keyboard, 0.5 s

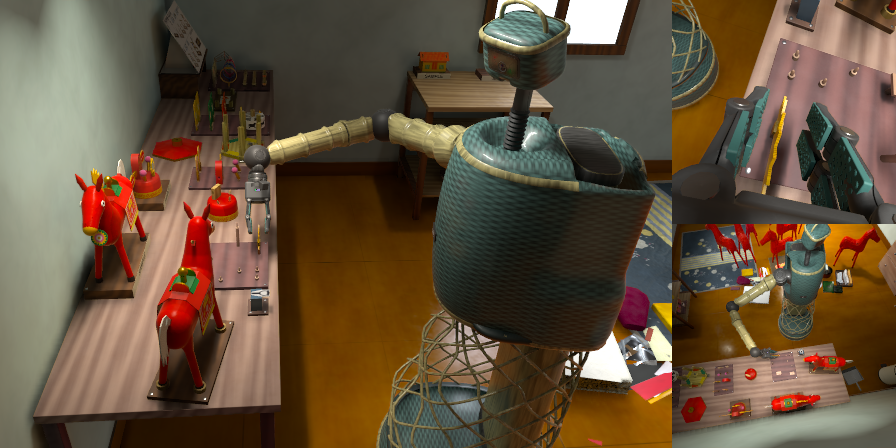R -206 1061 1604, 7 74 -66, -100 0 -10, 40. Base. Camera 1153, 2 54 84, 100 -4 0

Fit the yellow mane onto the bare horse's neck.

> f31 s8
